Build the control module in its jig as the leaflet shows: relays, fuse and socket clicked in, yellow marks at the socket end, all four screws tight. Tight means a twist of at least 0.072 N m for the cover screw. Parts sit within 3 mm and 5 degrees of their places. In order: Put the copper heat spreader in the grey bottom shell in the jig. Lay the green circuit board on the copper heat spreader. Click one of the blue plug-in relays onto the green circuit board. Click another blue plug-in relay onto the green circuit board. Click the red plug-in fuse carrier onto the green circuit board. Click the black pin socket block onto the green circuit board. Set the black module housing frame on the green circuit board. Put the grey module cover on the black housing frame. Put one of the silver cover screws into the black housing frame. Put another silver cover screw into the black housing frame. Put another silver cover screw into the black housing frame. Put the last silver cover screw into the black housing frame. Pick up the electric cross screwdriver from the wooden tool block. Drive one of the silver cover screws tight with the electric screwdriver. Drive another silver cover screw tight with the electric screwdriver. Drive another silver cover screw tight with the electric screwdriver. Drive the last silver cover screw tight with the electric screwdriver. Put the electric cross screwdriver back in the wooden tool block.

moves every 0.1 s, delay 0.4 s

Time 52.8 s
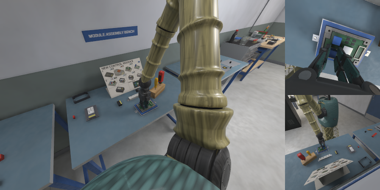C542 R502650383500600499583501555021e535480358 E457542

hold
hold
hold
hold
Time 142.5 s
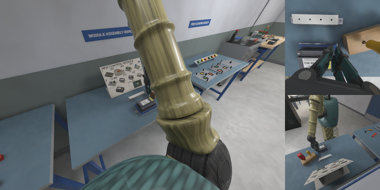C542 R512637412501600501595499530008e489481345 E457542

R500506500
hold
R500506500
hold
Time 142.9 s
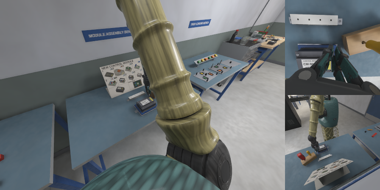C542 R512638412502600503595497530008e488482345 E457542

hold
R501502500
R501499500
hold
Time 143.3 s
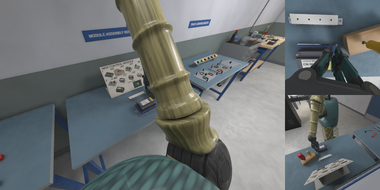C542 R512638412502600502595497530008e488482346 E457542

R501500500
R500503500
R500505500
R500504500
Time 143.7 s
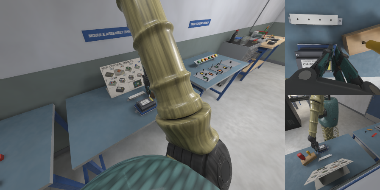C542 R512638412502600503595497530008e488481345 E457542

hold
hold
hold
R500508500
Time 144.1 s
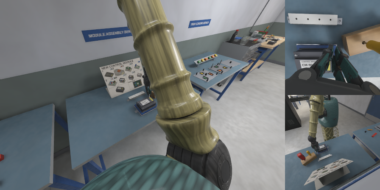C542 R512639412502600503595497530008e489482346 E457542

R500515500
R500515500
R500510499
R500505498
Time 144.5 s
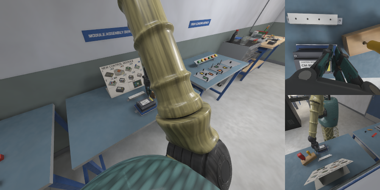C542 R512640412502600503595497530008e489482347 E457542

hold
hold
R501499499500500499510
R501499499500500499509e494501498
